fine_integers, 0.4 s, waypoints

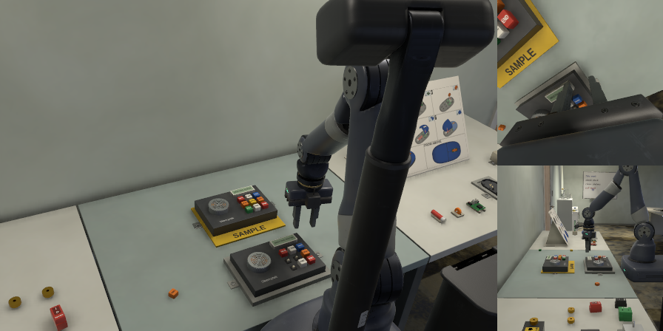R 372 -82 79, -1 0 -100, -29 -96 0, 34. Base. Camera -398 534 869, 73 -42 -54, -47 -88 5
37198,-8242,7863,-31055,4636,133,3438,0,0,0

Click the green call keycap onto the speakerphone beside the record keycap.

47922,-14346,7843,-29456,11001,148,3438,-1,5,1
